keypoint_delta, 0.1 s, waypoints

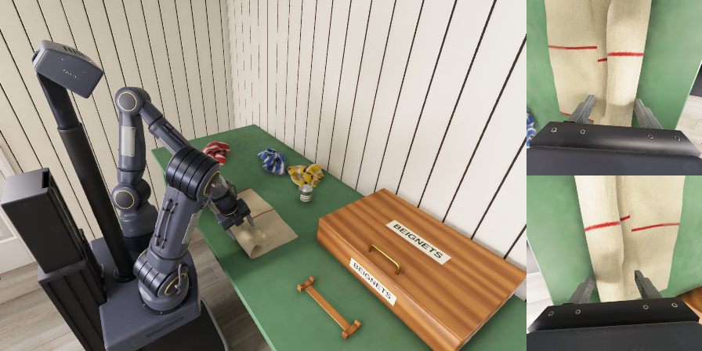R -83 747 778, 28 94 17, 80 -33 50, 72. L -172 748 921, 28 94 17, -80 33 -50, 72. Base. Camera 794, 0 55 84, 100 1 0

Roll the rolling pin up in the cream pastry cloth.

R504517502505498503498500499 L504516502505498503498500499 B499500500
